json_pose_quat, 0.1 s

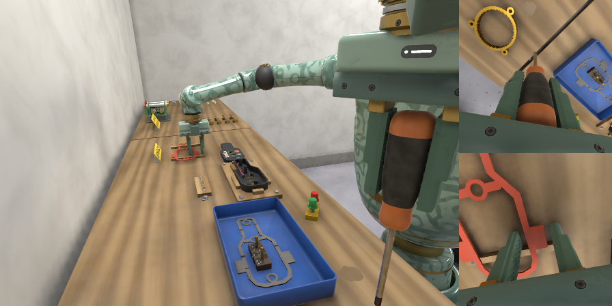R 572 -476 19, 0 1 -100, -100 -2 0, 36. L 445 337 263, -1 0 -100, 53 -85 0, 29. Base. Camera 620 504 375, -17 -92 -35, -98 20 -5
{"right": {"position": [0.572, -0.476, 0.019], "rotation": [0.005, -0.715, 0.699, 0.004], "gripper": 0.036}, "left": {"position": [0.445, 0.337, 0.263], "rotation": [0.000, 0.962, 0.274, -0.004], "gripper": 0.029}, "base": [0.000, 0.000, 0.000]}

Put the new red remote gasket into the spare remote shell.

{"right": {"position": [0.573, -0.476, 0.019], "gripper": 0.019}, "left": {"position": [0.445, 0.337, 0.264], "gripper": 0.000}}
